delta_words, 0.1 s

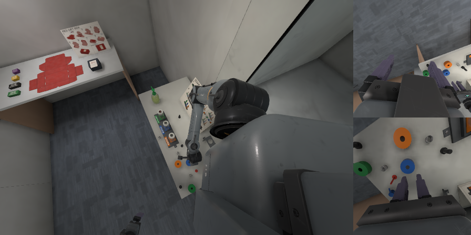R 111 943 73, 1 100 1, -19 0 98, 25. L -193 758 -264, 0 100 0, 18 0 98, 94. Base. Head -80 66. Camera 1073, 0 91 41, 100 0 0

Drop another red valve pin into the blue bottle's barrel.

R right 27 down 10 near 42 tipaway 0 E501500
